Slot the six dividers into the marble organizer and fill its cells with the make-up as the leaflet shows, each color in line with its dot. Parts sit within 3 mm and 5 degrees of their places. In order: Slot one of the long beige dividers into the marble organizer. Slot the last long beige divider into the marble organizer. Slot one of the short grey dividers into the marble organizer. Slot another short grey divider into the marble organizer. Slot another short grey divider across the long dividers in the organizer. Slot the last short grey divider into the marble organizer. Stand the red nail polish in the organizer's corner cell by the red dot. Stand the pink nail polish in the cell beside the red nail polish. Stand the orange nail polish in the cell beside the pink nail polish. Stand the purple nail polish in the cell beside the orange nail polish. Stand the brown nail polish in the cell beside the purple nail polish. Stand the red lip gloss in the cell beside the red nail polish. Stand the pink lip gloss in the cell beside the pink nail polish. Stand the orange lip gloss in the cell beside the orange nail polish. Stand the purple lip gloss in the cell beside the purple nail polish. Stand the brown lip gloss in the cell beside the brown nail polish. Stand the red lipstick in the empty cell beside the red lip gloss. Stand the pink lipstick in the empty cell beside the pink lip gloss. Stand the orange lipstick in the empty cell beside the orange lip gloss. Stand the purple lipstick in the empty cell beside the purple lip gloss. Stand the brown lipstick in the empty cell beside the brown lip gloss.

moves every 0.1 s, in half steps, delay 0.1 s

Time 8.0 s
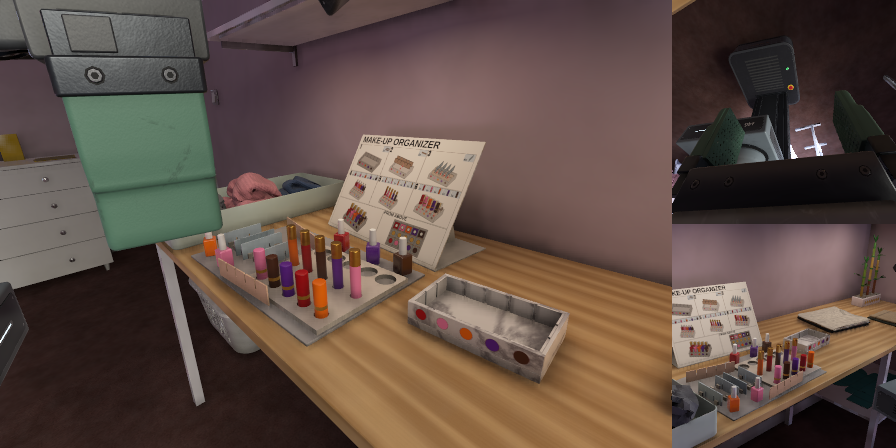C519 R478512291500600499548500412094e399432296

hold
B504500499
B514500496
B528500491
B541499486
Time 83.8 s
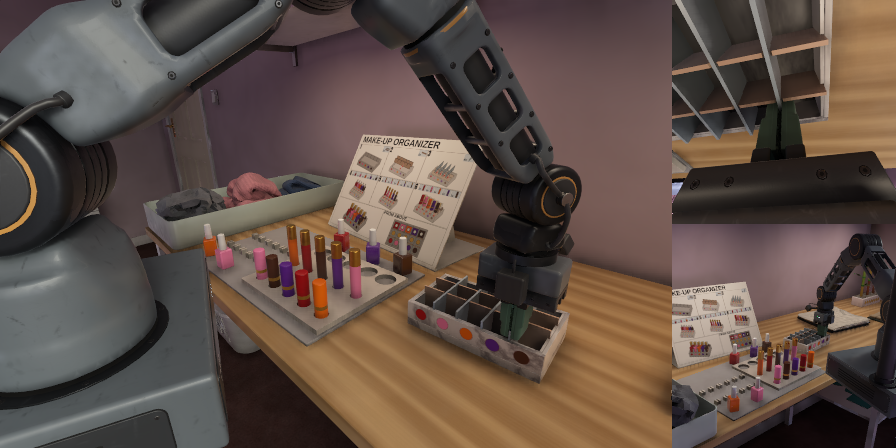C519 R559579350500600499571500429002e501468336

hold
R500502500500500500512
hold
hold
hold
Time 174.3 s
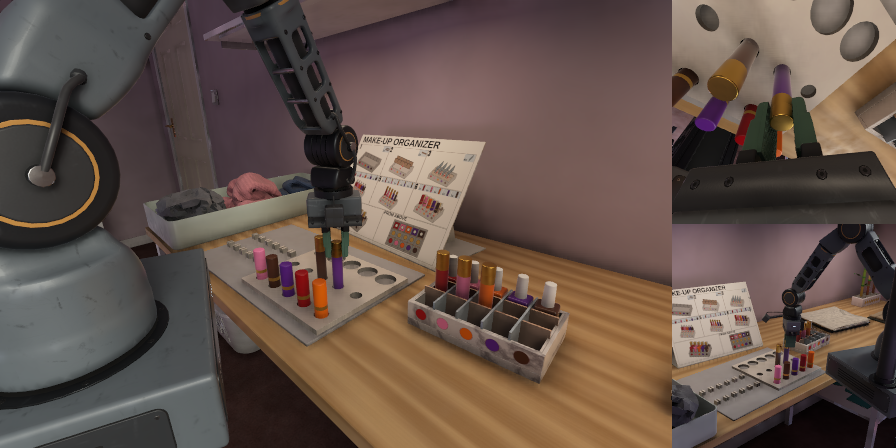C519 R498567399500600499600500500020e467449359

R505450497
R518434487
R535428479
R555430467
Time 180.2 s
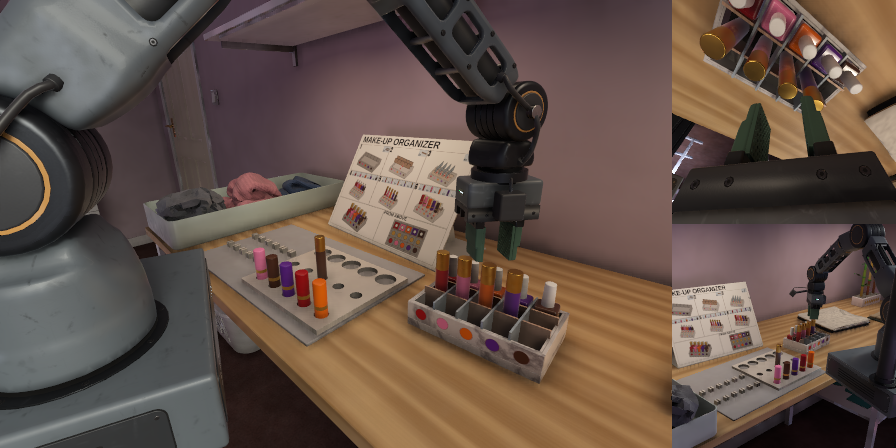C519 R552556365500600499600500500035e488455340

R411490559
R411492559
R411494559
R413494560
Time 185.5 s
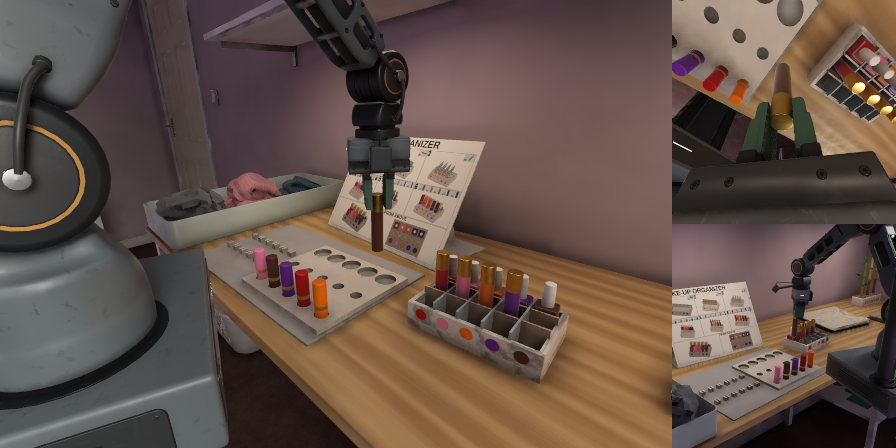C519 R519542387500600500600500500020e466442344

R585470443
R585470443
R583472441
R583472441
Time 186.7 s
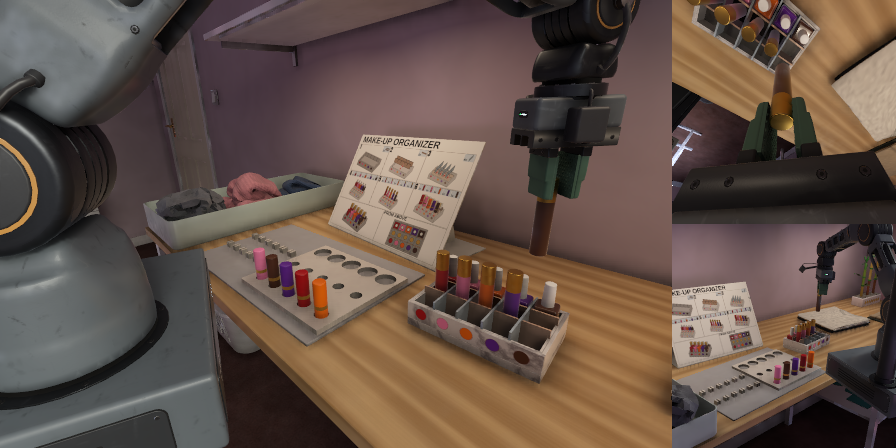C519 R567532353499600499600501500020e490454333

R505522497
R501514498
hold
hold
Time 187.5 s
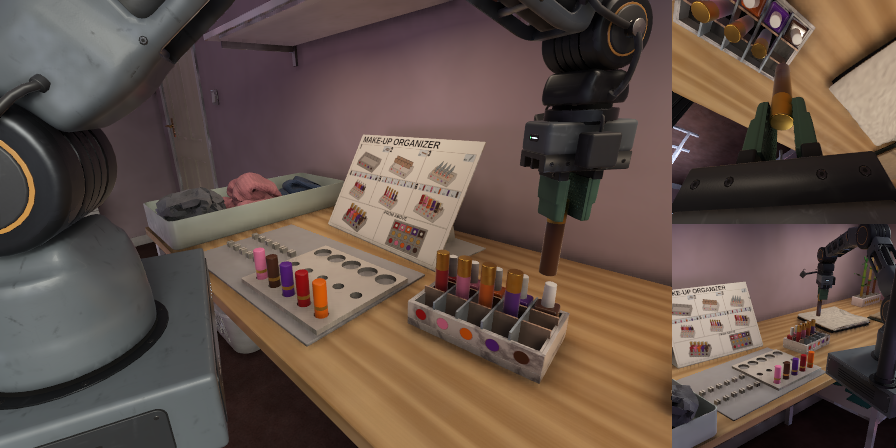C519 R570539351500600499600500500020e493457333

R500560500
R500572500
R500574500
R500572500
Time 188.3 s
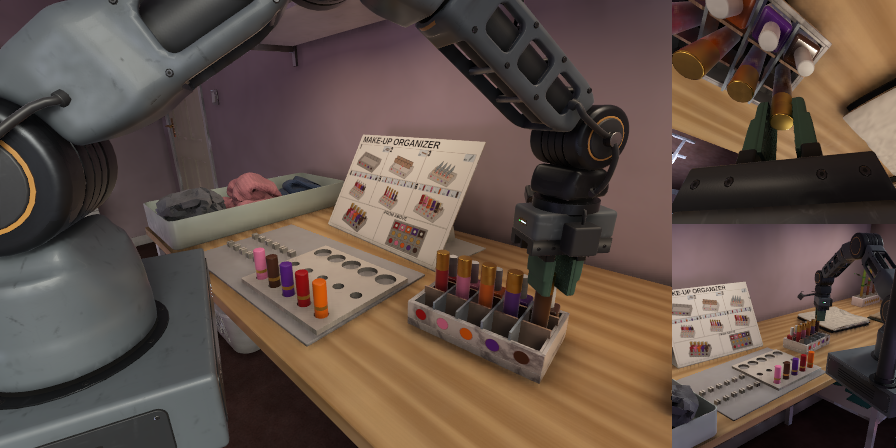C519 R570565351500600499600500500020e500467335

R500514500
hold
hold
R500502500500500500515
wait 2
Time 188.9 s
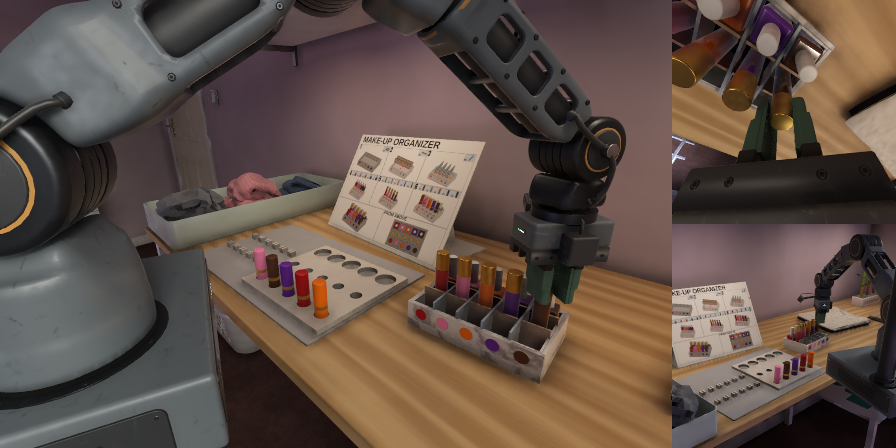C519 R570567351500600499600500500020e501469335

hold
hold
R500498500
hold
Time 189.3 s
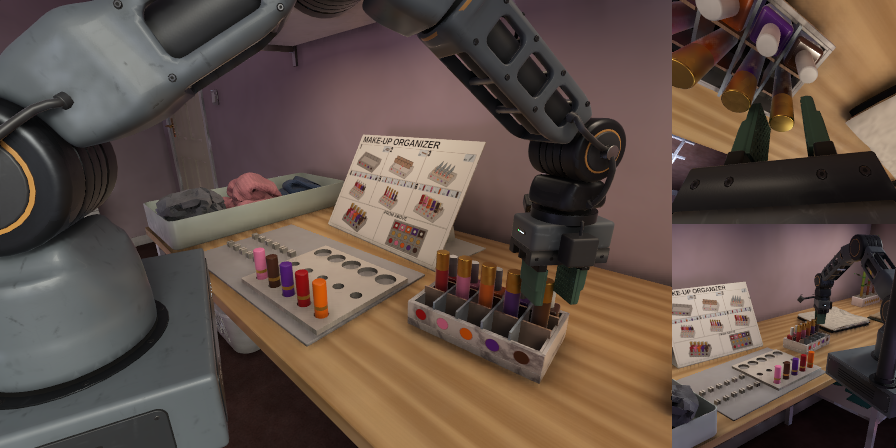C519 R570567351500600499600500500035e501469335

hold
hold
R500490500500500500503
R500480500
R497468500
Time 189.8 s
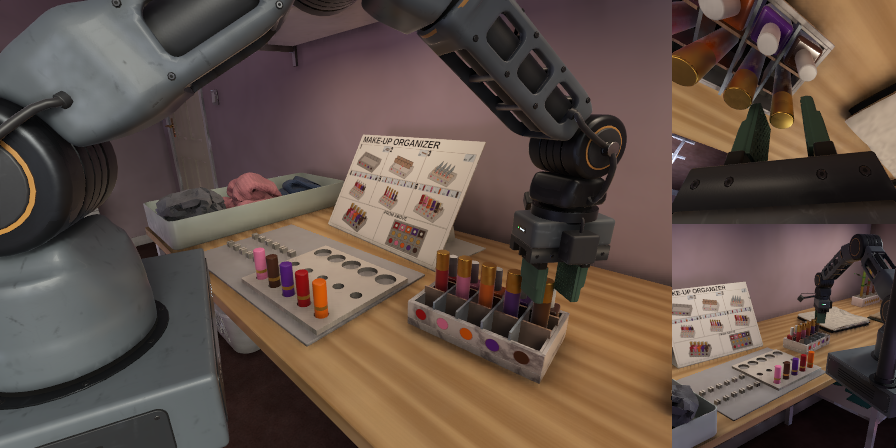C519 R570566351500600499600500500035e501468335

R492464504500502500500
R477466510500508500500
R458474517500512500500
R437482527500518500500
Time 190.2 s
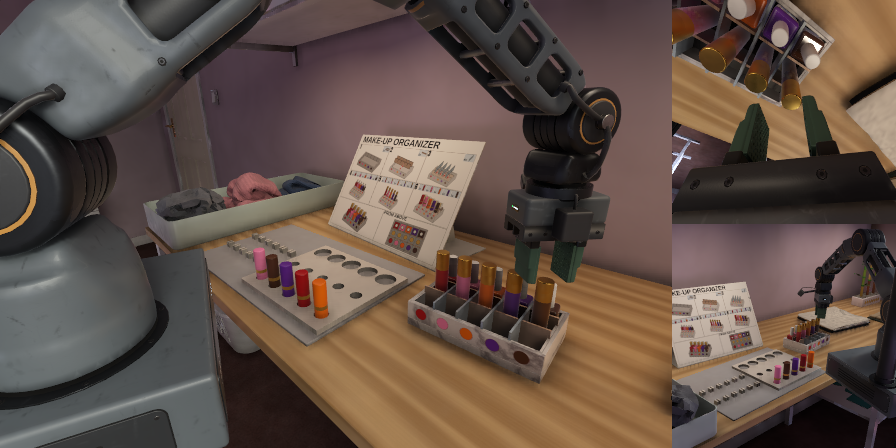C519 R566559353500600499600500496038e497463335

R418490534500522500500
R405494539500524500500
R399498539500524500500
R398500541502526501500
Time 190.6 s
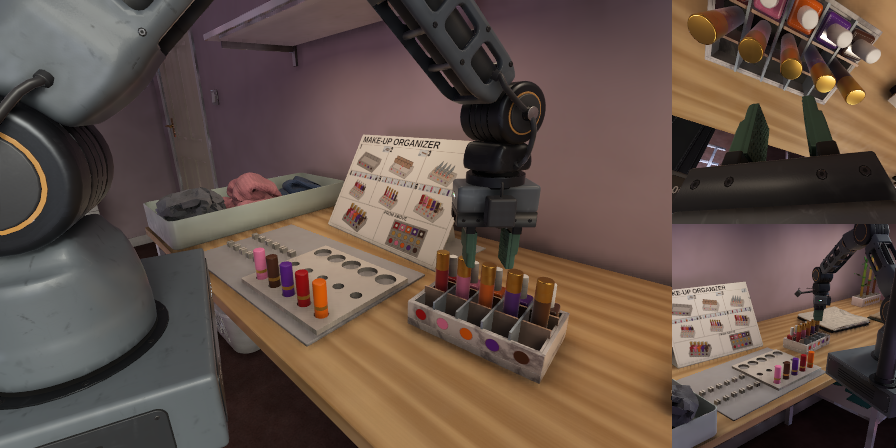C519 R548556360501600499598499480038e488453337

R396502542502526501500
R396504542500526503500
R396504542499526502500
R396504542500526500500
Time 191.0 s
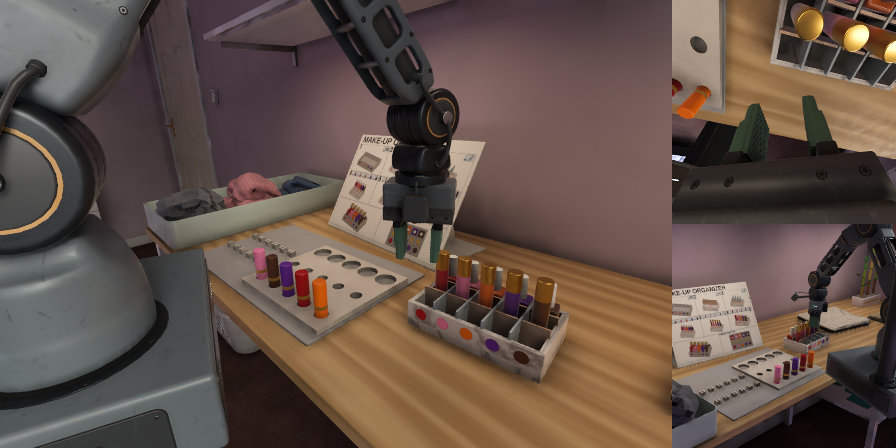C519 R526557369500600499593500462038e476446340

R395504541502526501500
R395508541502526501500
R399510542502526501500
R402512542502526501500
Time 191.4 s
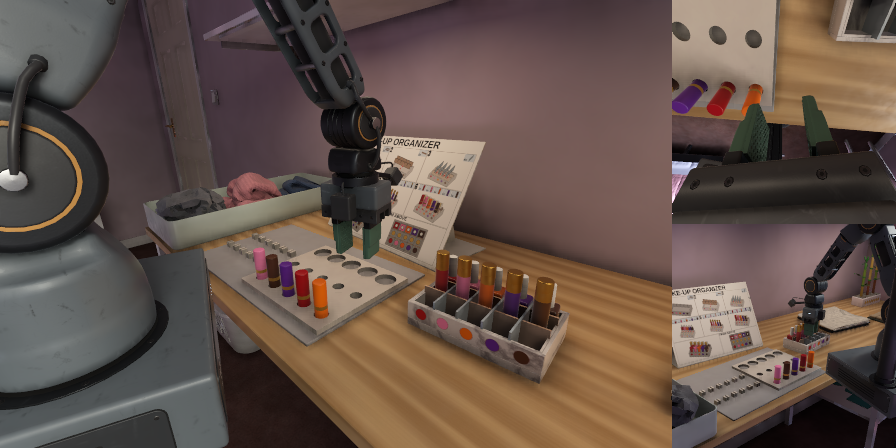C519 R504558378501600500583499445038e466441343

R407516538500524503500
R424522531499520502500
R441524525500516500500
R462526518502510501500
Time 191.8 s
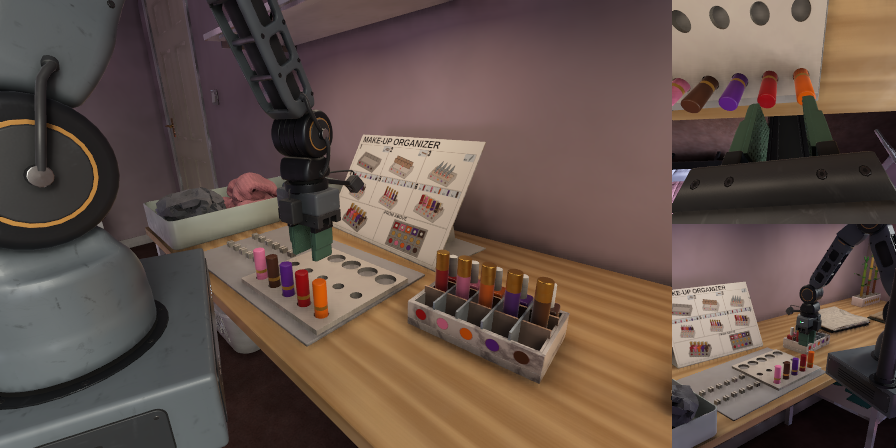C519 R488561385501600499574499433038e458440348

R477526510
R492522504
R497514500
R500506500
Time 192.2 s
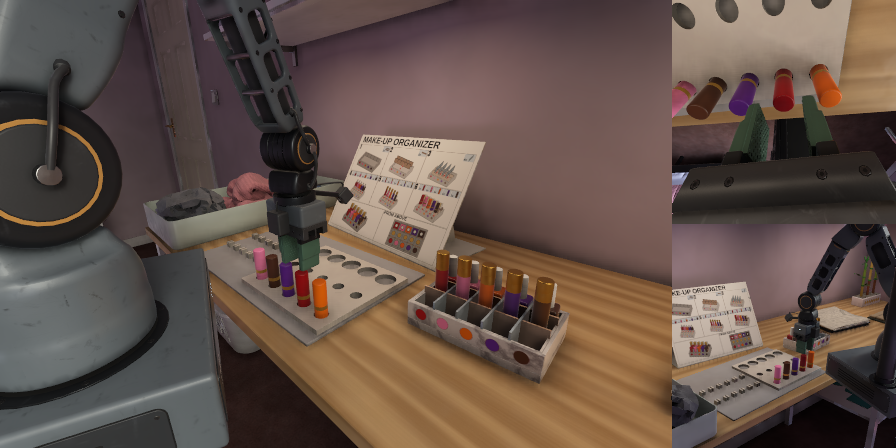C519 R482567387500600500571500430038e458442352

hold
hold
hold
R500510500
R500522500
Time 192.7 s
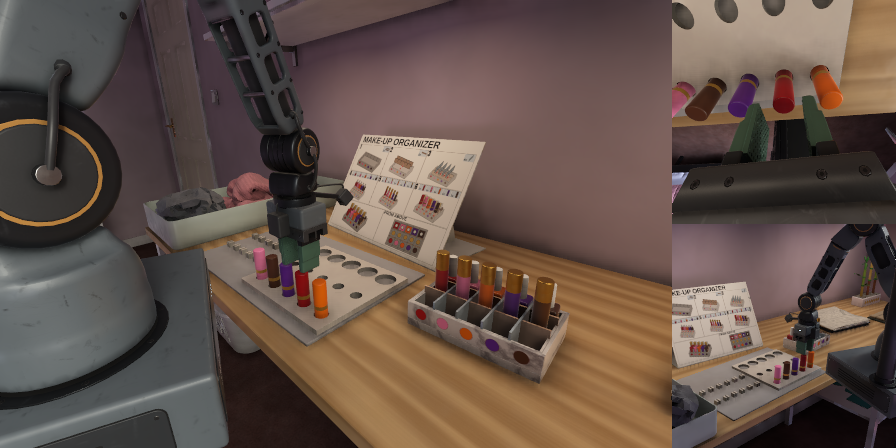C519 R482567387500600500571500430038e459443353

R500532500
R500534500
R500528500
R500518500
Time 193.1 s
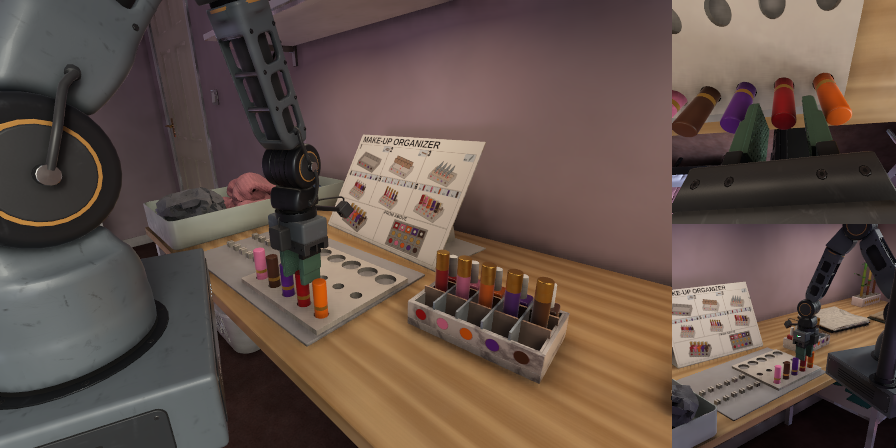C519 R482574387500600500571500430038e462446357

R500508500
hold
hold
R500500500500502500462
hold
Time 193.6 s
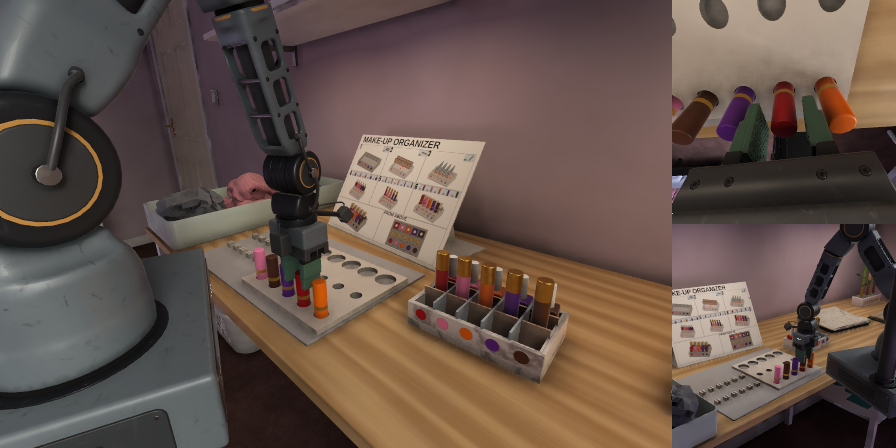C519 R482576387500600500571500430038e463448359

R500500500500500500500
hold
hold
hold
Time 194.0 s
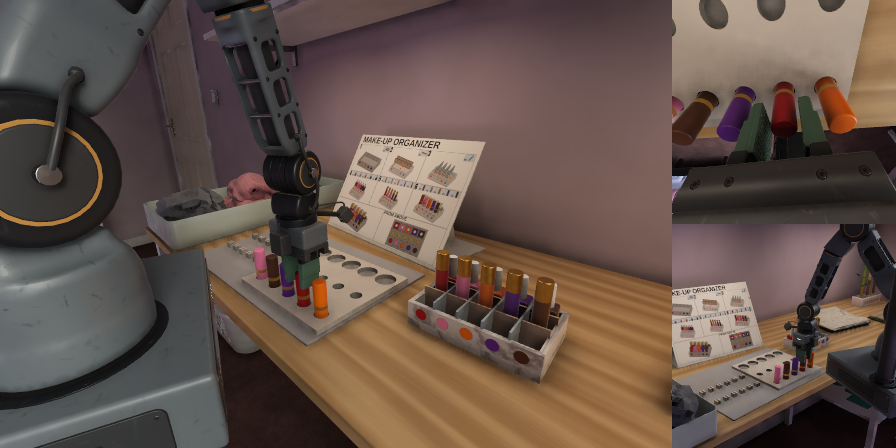C519 R482576387500600500571500429026e463448359

hold
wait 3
R500492500
R500482500
R500466500
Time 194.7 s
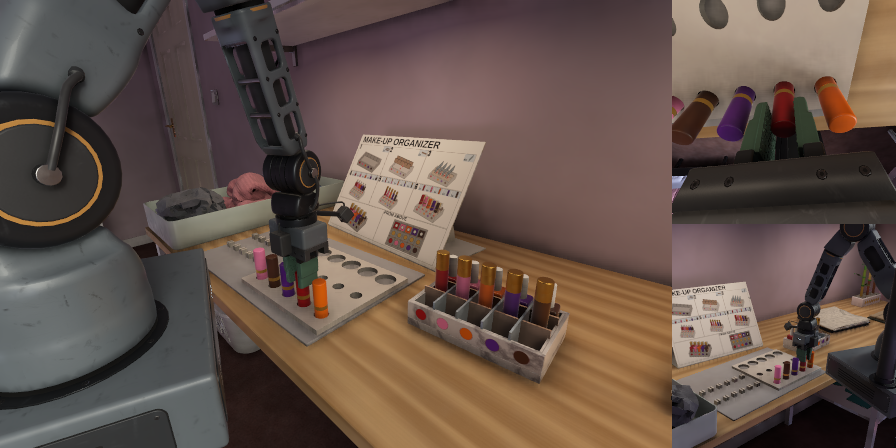C519 R482575387500600500571500429023e462447359

R501450498
R507434498
R517424495
R536422493
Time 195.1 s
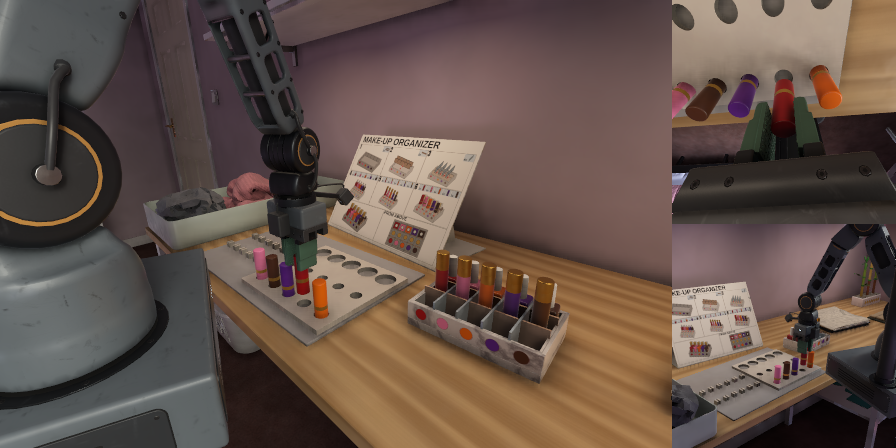C519 R483565387500600500571500430023e458442351

R557426487
R573436482
R586448480
R593460477
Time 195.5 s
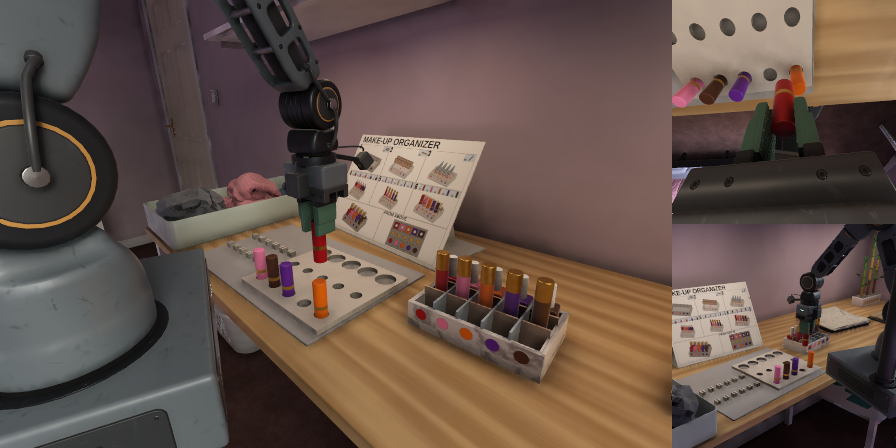C519 R493549385500600500571500429023e455437341

R597468478
R599474477
R599478477
R593486477
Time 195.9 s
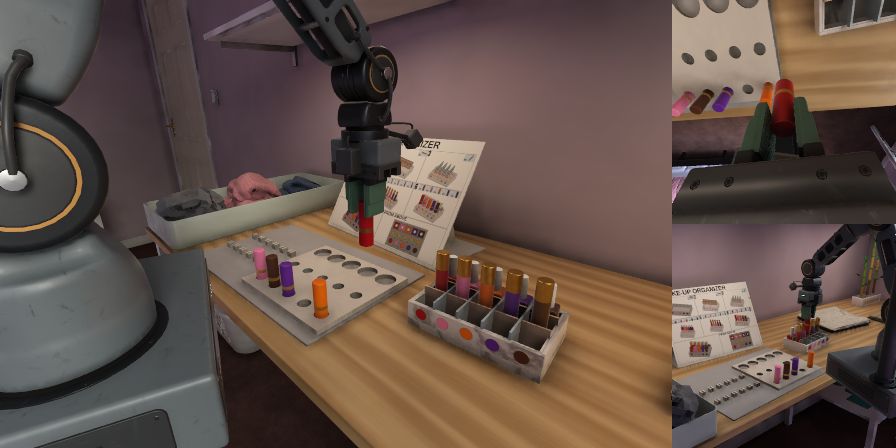C519 R514542380500600500571500429023e461438339

R583492480
R567502484
R553510489
R533516494
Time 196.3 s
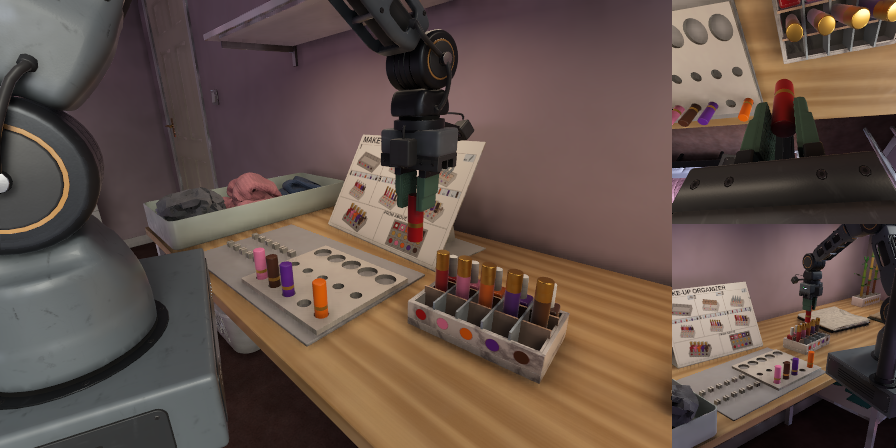C519 R531540375500600500571500429023e470442339

R519520495
R508518499
R503512500
hold
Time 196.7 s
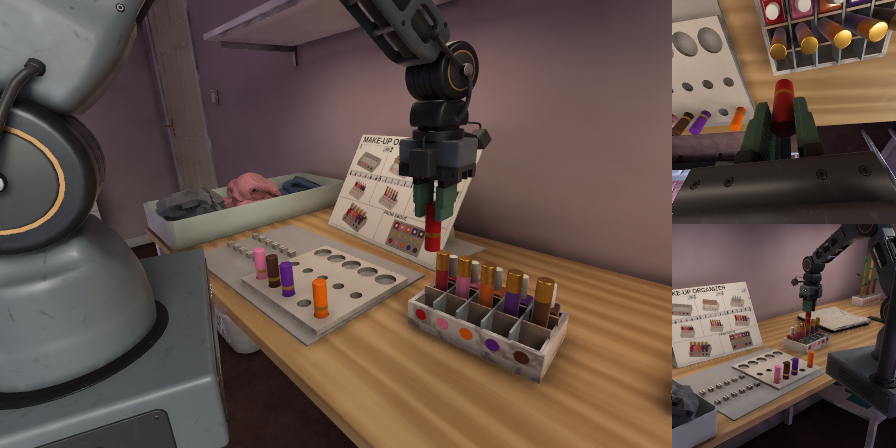C519 R536544374500600500571500429023e475445341

hold
hold
R499512502
R497528500
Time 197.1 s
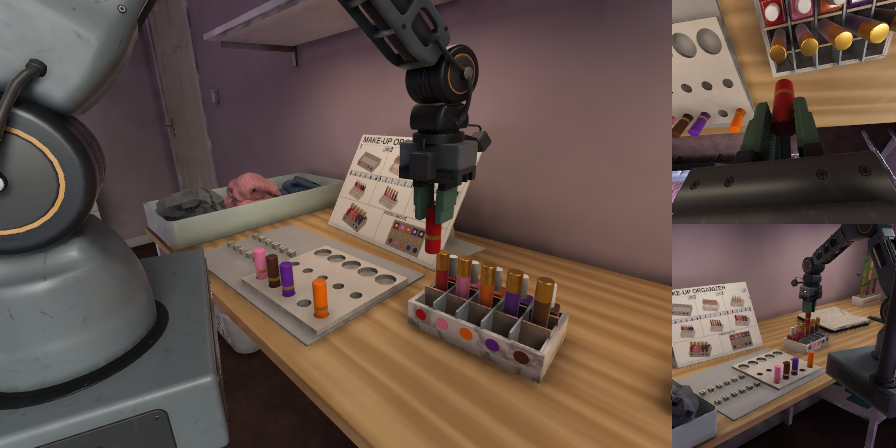C519 R536545374500600500571500429023e475445341

R498546499
R500558500
R500570500
R500576500
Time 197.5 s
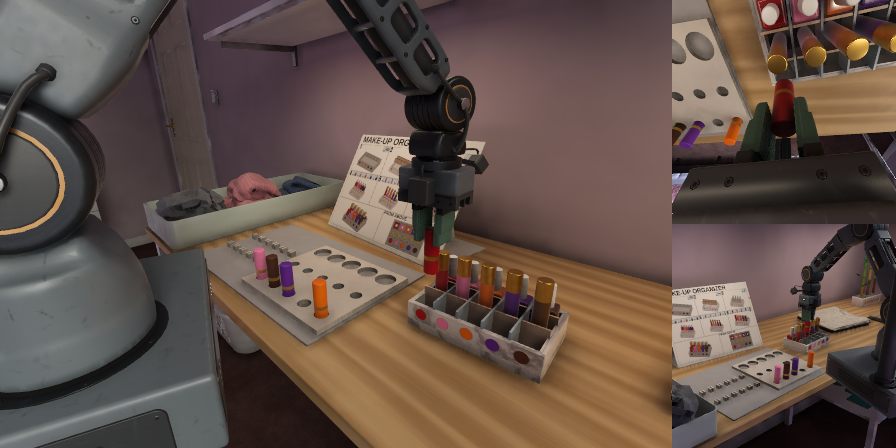C519 R536555374500600500571500429023e479448343

R500572500
R500564500
R500548500
R500532500
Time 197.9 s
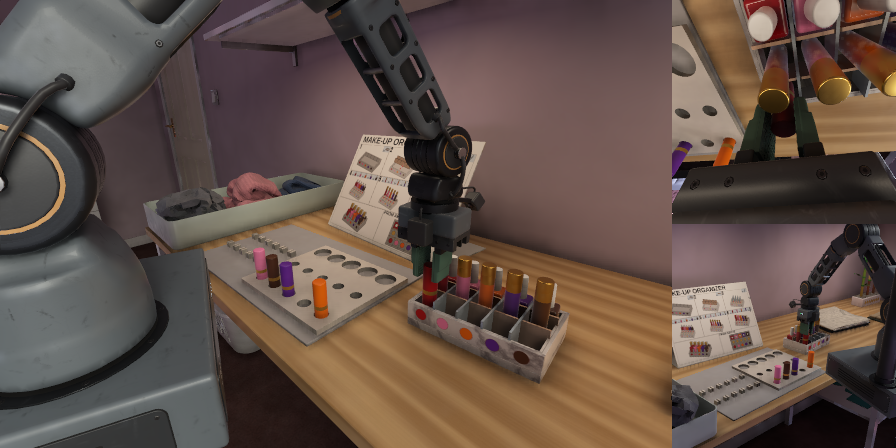C519 R536569374500600500571500429023e486455347

R500520500
R500512500
hold
hold
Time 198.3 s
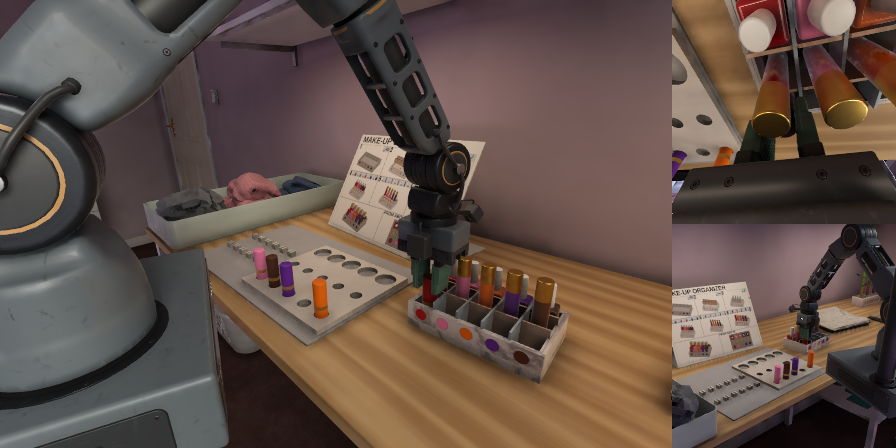C519 R536574374500600500571500429023e488458348

R500502500500500500515
hold
hold
R500500500
hold
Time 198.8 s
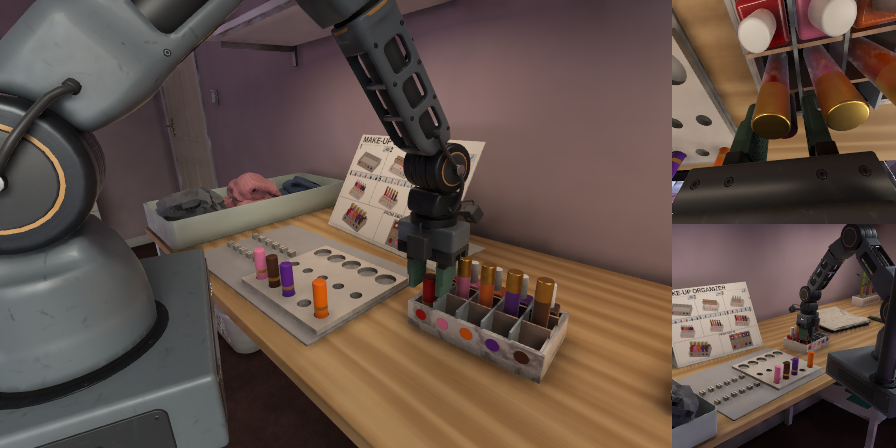C519 R536574374500600500571500429038e488458348

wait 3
R500492500
R500482500
R497470500
R493462502
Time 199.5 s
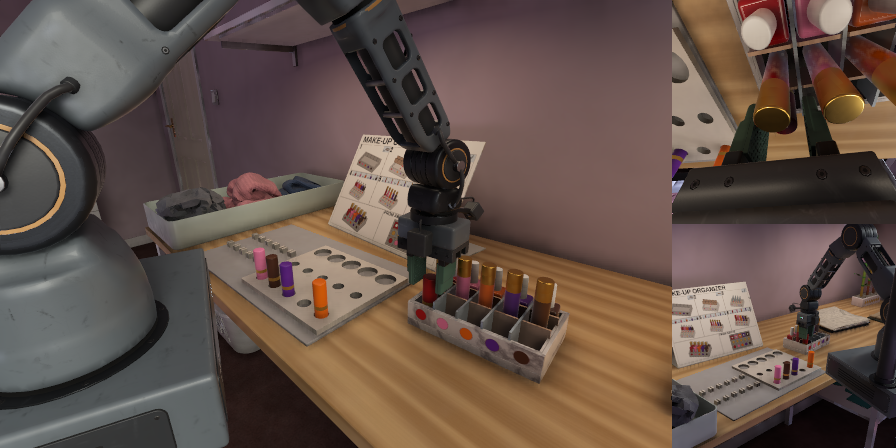C519 R536572374500600500571500429038e487457347

R480464509
R462472518
R442478527
R424482536
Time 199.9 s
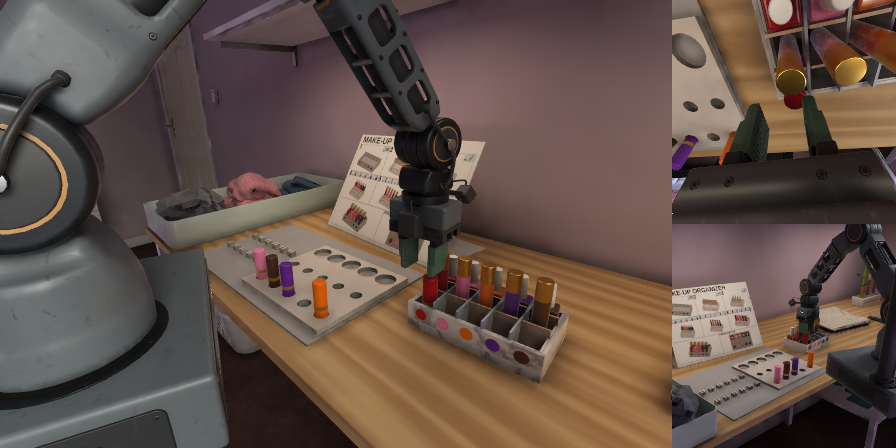C519 R532565376500600500571500429038e482452347

R412486542
R407490545
R405492547
R403492547
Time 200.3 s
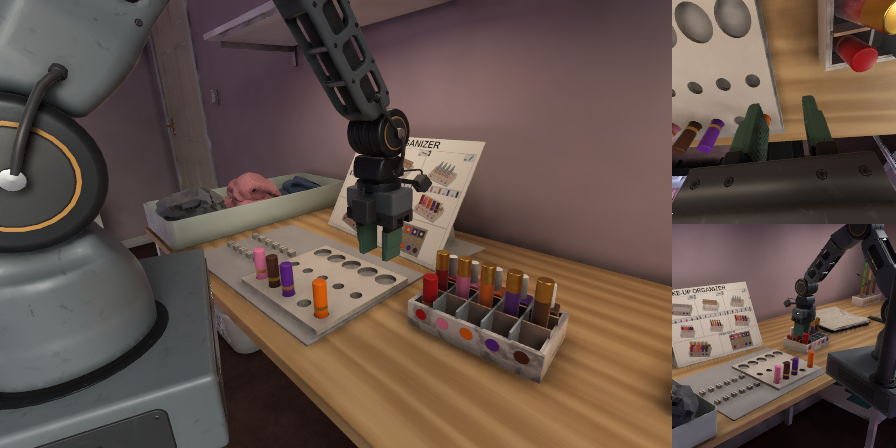C519 R514562385501600500571499429038e472447349

R403494547
R403496547
R403496547
R403496547
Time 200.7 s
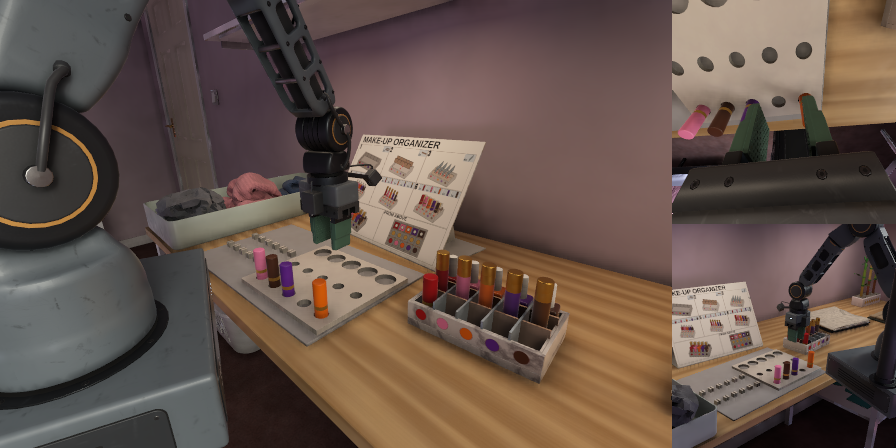C519 R496561394501600500571499429038e461443353

R403498547
R404502546
R408506544
R416510540
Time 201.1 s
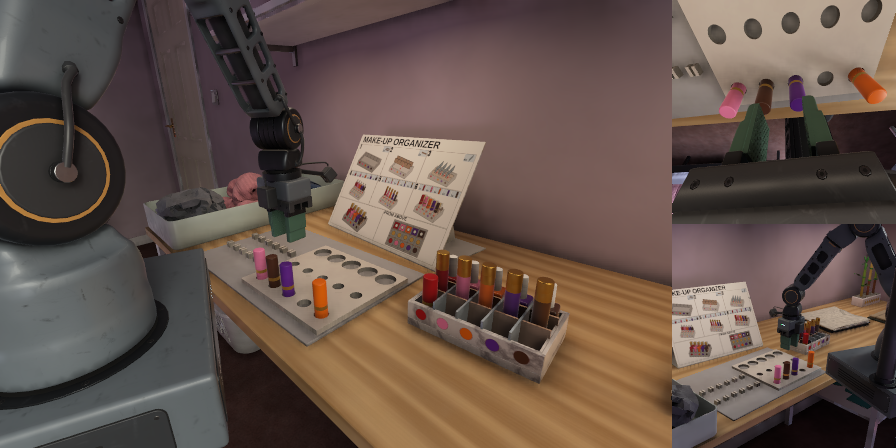C519 R473560405501600500571499429038e452443357

R431514534
R447520527
R468522518
R481524511
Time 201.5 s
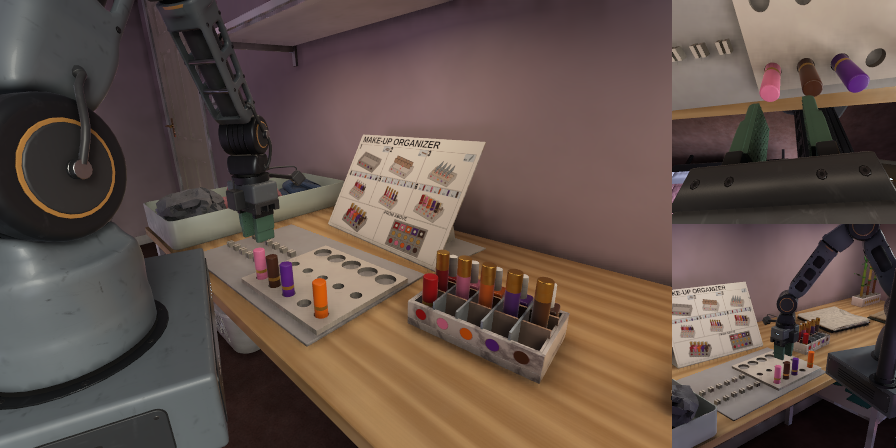C519 R458563412501600500571499429038e446445362

R492520504
R499514502
hold
hold
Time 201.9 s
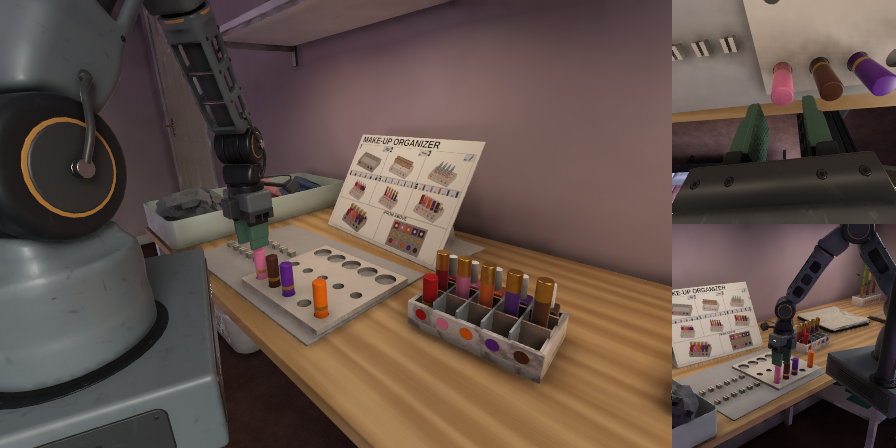C519 R455567413500600500571500429038e445447366

hold
R500510500
R500522500
R500530500
R500534500
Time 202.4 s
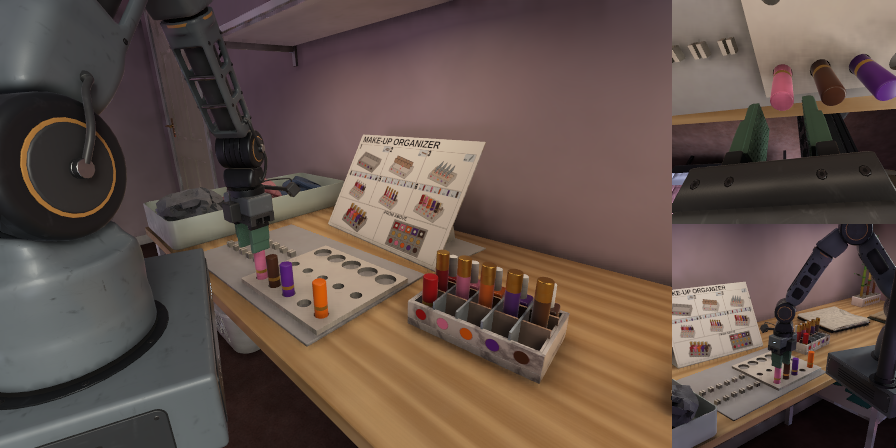C519 R455570413500600500571500429038e446449367

R500528500
R500518500
hold
R500502500
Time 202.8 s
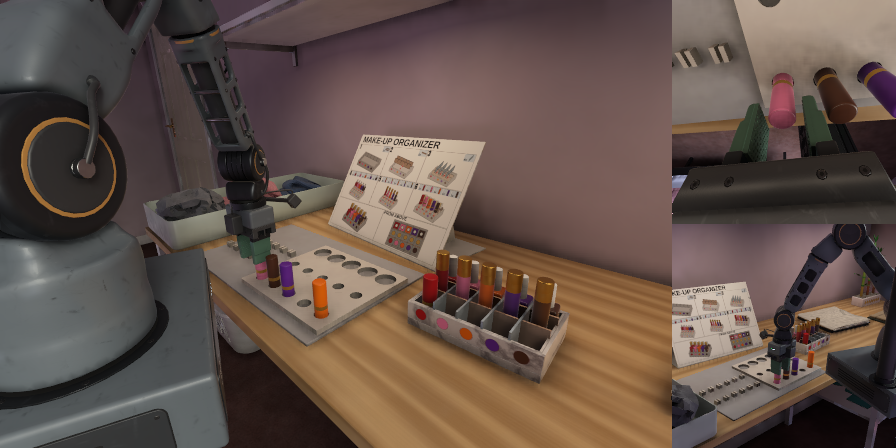C519 R455576414500600500571500429038e446452371

R500500500
hold
R500500500500500500462
R500500500
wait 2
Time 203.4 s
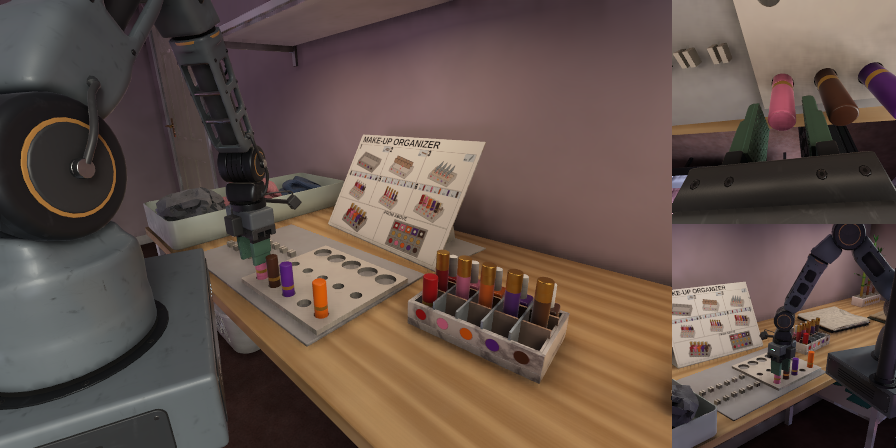C519 R455576414500600500571500429038e446452371

hold
hold
hold
hold
R500492500
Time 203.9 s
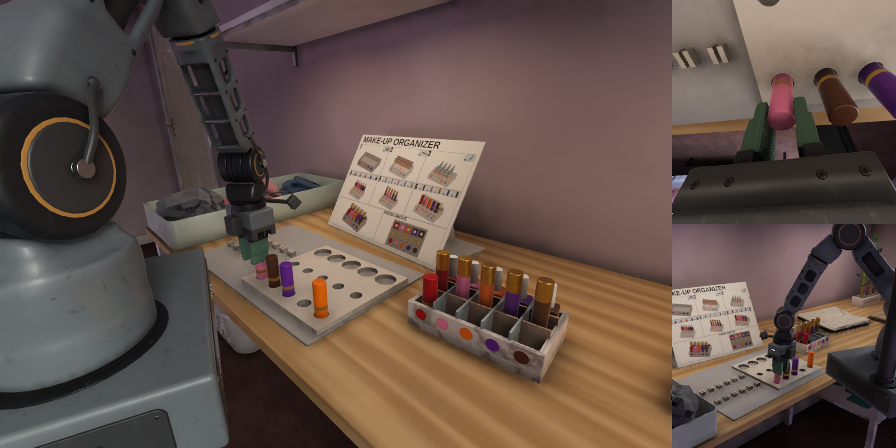C519 R455576413500600500571500429023e446452371

R500480500
R500464500
R501450498
R503434500500496500500
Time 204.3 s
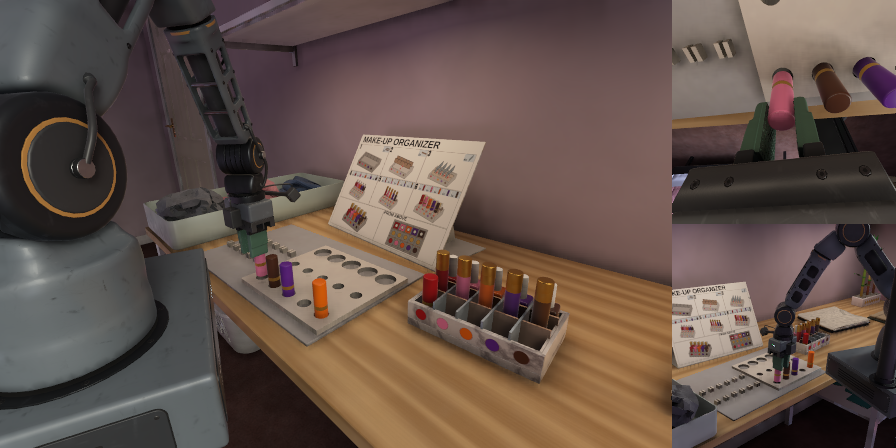C519 R455572413500600500571500429023e446450369

R505424497500494500500
R519424489500490500500
R535428479498484499500
R556438468498480499500
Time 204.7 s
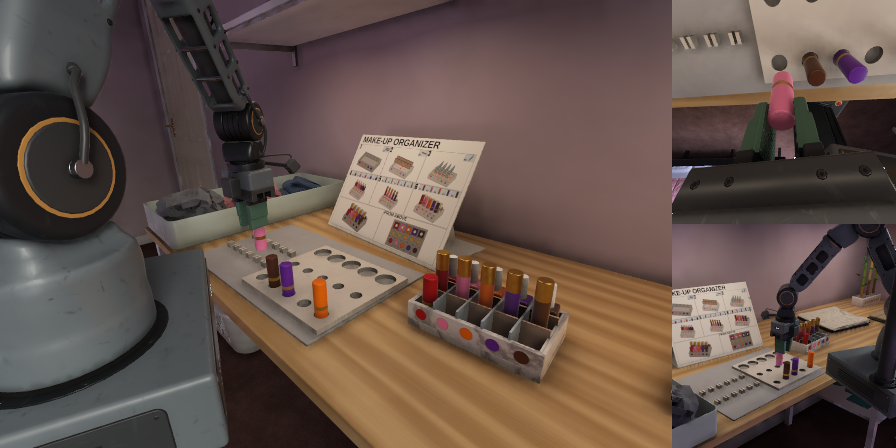C519 R458555412500600501575500434023e445442358

R573448461500478500500
R585460455500478500500
R589470451498478499500
R593478449498478499500
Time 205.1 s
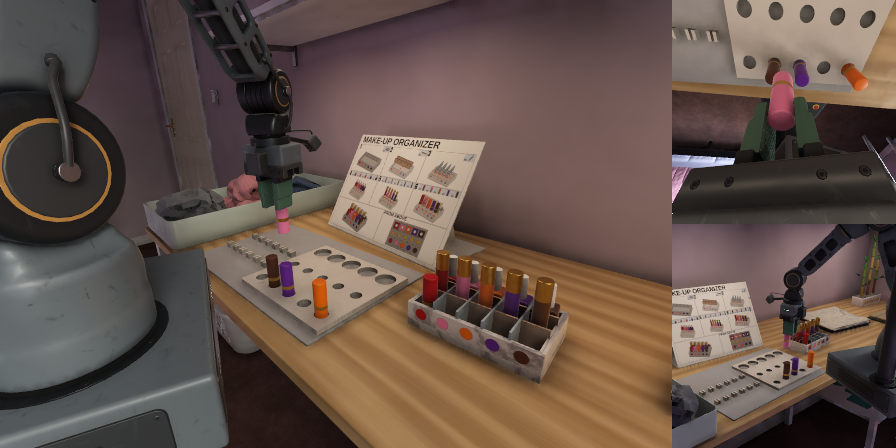C519 R474544404500600501585500447023e447437347

R594484447498478499500
R596488449498478499500
R594490450498478499500
R594492450500478500500
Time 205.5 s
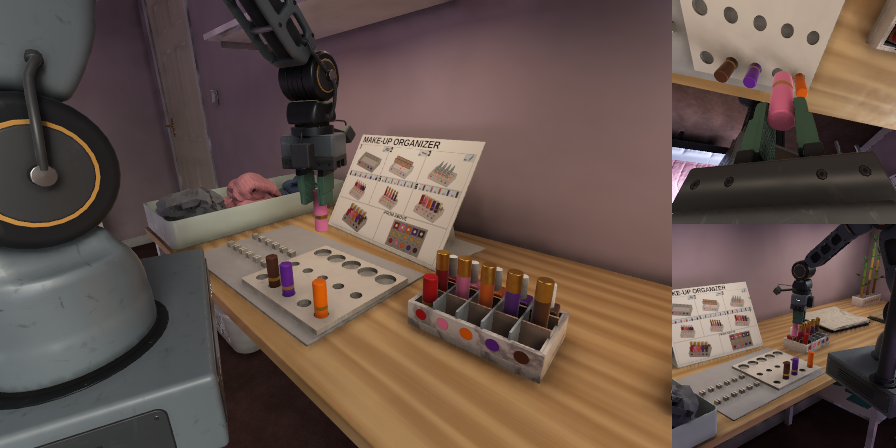C519 R494541392500600500592500461023e452436341

R596492449500478500500
R594492447498478499500
R594494447498478499500
R596496449500478497500
